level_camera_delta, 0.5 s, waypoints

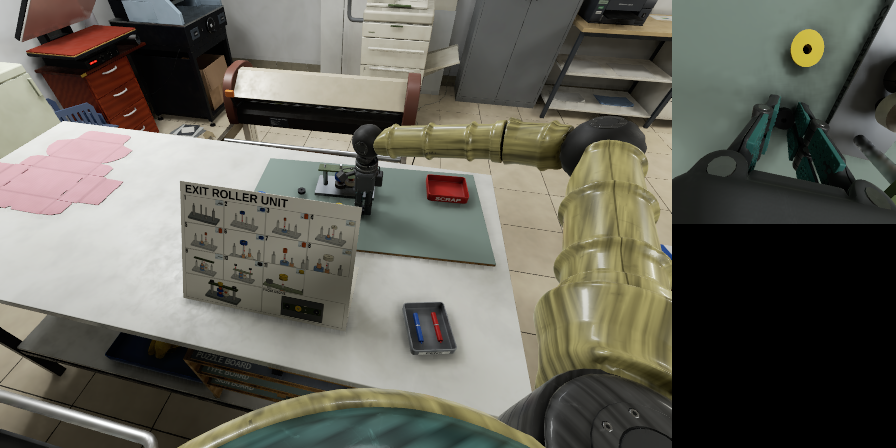R 86 686 746, 0 100 0, 14 0 99, 22. Base. Head -24 46. Camera 722, 0 72 70, 100 0 0

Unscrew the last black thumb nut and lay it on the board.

R500499500500500500525 B500500500 E500500
